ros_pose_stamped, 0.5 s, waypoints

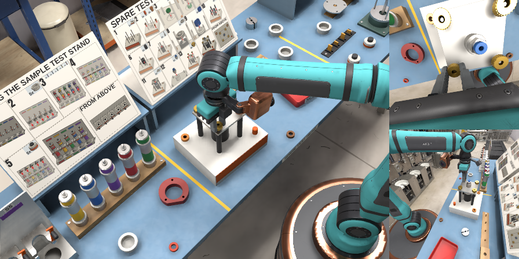R 525 123 205, 0 0 -100, -30 -95 0, 24. Camera 134 782 1216, 35 -49 -80, -86 -50 -7
pose: {position: {x: 0.5246, y: 0.1227, z: 0.2048}, orientation: {x: 0.988, y: -0.153, z: 0.000, w: 0.002}}
gripper: {position: 0.0242}

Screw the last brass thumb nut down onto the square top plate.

pose: {position: {x: 0.5247, y: 0.1229, z: 0.2048}, orientation: {x: 0.714, y: -0.700, z: -0.001, w: 0.002}}
gripper: {position: 0.0002}
